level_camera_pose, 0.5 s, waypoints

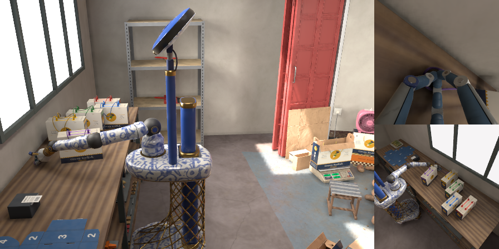R -1008 1025 1987, -69 61 38, 15 -40 90, 0, tips 0 -5 146, 6 3 147, -4 4 147. Base. Camera 1039, 0 36 93, 100 1 0
R248756747431561538515460590000t500500500i500500500m500500500 B500500500

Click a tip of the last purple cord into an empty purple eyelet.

R256756731436570533508464593028t500521487i473484477m527483477
